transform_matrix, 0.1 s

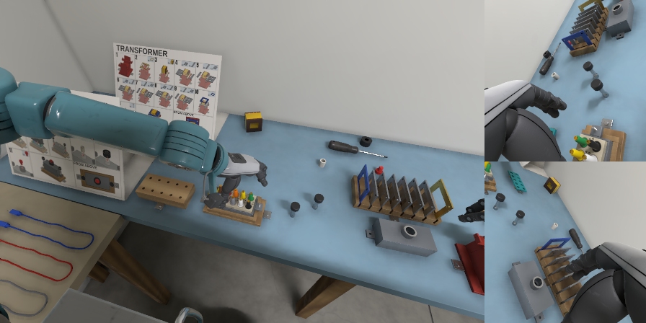R 380 -372 193, 0 -1 -100, 87 50 0, 96, tips 15 -12 123, 21 106 124, 4 106 125. L 413 97 133, 0 0 -100, -76 64 0, 96, tips 15 12 123, 24 -106 124, 6 -106 125. Base. Head 15 48. Camera 120 20 577, 65 17 -74, 26 -97 0
right matrix: -0.500 0.866 0.004 0.380 0.866 0.500 -0.006 -0.372 -0.008 0.001 -1.000 0.193; gripper: 0.096; thumb: 0.015 -0.012 0.123; index: 0.021 0.106 0.124; middle: 0.004 0.106 0.125
left matrix: -0.645 -0.764 -0.002 0.413 -0.764 0.645 -0.001 0.097 0.002 0.001 -1.000 0.133; gripper: 0.096; thumb: 0.015 0.012 0.123; index: 0.024 -0.106 0.124; middle: 0.006 -0.106 0.125
base: 0.000 0.000 0.000
head: 0.263 0.838

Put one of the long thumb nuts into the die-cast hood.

right matrix: -0.500 0.866 0.004 0.380 0.866 0.500 -0.006 -0.372 -0.008 0.001 -1.000 0.192
left matrix: -0.638 -0.770 -0.002 0.415 -0.770 0.638 -0.001 0.092 0.002 0.001 -1.000 0.133; thumb: 0.015 0.003 0.125; index: 0.024 -0.103 0.125; middle: 0.006 -0.103 0.125
